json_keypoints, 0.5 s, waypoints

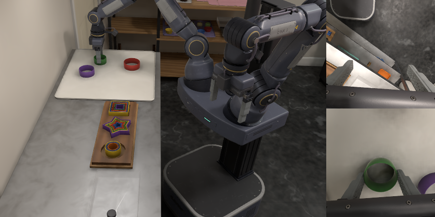R 381 -580 32, 0 0 -100, 52 85 0, 64. L 372 326 292, 0 0 -100, 0 100 0, 110. Base. Camera 953 841 833, -46 -66 -60, -84 54 4
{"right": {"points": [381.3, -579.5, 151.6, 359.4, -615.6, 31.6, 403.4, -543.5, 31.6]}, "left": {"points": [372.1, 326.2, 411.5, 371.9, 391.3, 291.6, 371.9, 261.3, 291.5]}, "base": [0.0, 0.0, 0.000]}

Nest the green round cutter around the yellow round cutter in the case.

{"right": {"points": [390.9, -555.6, 211.7, 370.5, -589.3, 91.8, 411.3, -522.3, 91.7]}, "left": {"points": [372.0, 326.3, 411.6, 371.9, 391.3, 291.6, 371.9, 261.3, 291.5]}, "base": [0.0, -0.1, 0.001]}
